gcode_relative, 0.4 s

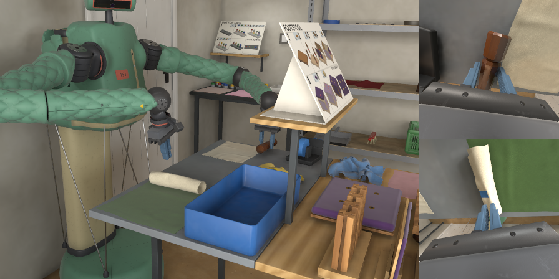R 561 -308 928, 0 24 -97, 0 -97 -24, 6. L 723 262 836, 0 0 -100, -100 8 0, 40. Base. Camera 1311 -1423 1385, -44 85 -28, 88 47 2

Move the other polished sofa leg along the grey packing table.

T1 G91 G1 X-9.7 Y33.6 Z7.4 A-1.5 B0.1 C0.0 S8.9
T2 G91 G1 X-12.0 Y-3.0 Z17.7 A0.0 B0.1 C8.5 S33.9
